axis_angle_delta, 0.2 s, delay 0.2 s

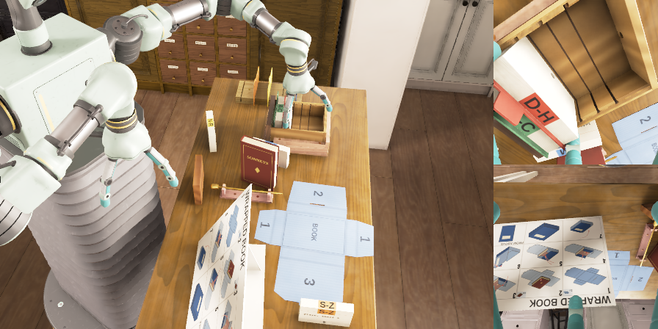R 378 -60 348, 0 0 -100, 0 100 0, 142, tips 0 -82 147, 71 41 147, -71 41 147. L 389 584 114, 13 7 -99, 85 50 14, 142, tips 0 88 142, 68 -43 146, -67 -43 146. Base. Camera 985 -456 1098, -43 55 -72, 79 61 0

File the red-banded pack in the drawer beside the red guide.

right position: 0.0 0.0 0.0
left position: 0.0 0.0 -0.2; rotation: 0.36 -0.60 0.72 0.1; thumb: 0.0 0.5 -0.2; index: 0.4 -0.8 -0.4; middle: -0.4 -0.8 -0.4
base: 0.0 0.0 0.0
